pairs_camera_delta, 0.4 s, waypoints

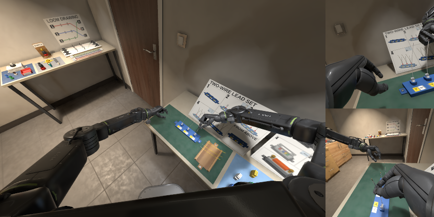R 223 106 635, -57 78 25, -62 -61 50, 0, tips 13 34 105, 14 44 106, 6 37 61, -8 34 54, -18 33 49. L 19 43 741, 69 46 56, -51 86 -7, 8, tips 13 -24 105, 13 -54 105, 5 -37 62, -8 -34 55, -18 -33 50. Base. Camera 696, 0 -63 -77

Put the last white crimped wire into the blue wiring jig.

R: position x=+0 y=+7 z=+9 rotation rx=-1.8 ry=-0.7 rz=+1.2 thumb thumb_x=+1 thumb_y=+3 thumb_z=-1 index index_x=+1 index_y=-3 index_z=+0 middle middle_x=+0 middle_y=+0 middle_z=+0 ring ring_x=+0 ring_y=+0 ring_z=+0 little little_x=+0 little_y=+0 little_z=+0 | L: position x=+0 y=+0 z=+0 grip=+1 thumb thumb_x=+1 thumb_y=+0 thumb_z=+0 index index_x=+0 index_y=+0 index_z=+0 middle middle_x=+0 middle_y=+0 middle_z=-1 ring ring_x=+0 ring_y=+0 ring_z=+0 little little_x=+0 little_y=+0 little_z=+0 | base forward=+0 left=+0 turn_left=+0.0
